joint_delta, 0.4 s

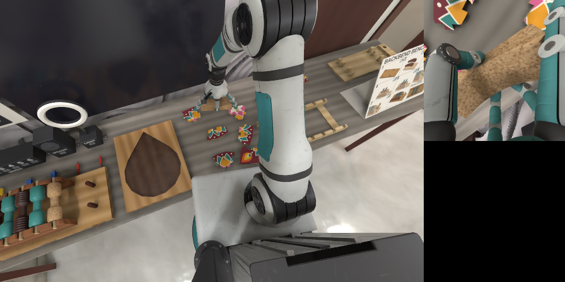R joints -8 34 110 -1 35 14, 556 69 100, 1 -1 -100, 100 -10 1, 48, tips 0 -33 146, 99 -32 141, 16 26 145, -17 26 145, -92 -30 144. Torso joints 679. Base. Camera 4 178 844, 43 -7 -90, -16 -99 0

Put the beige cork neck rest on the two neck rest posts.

R388459559511484732485t500526487i501499499m499478492r502478492l503501502
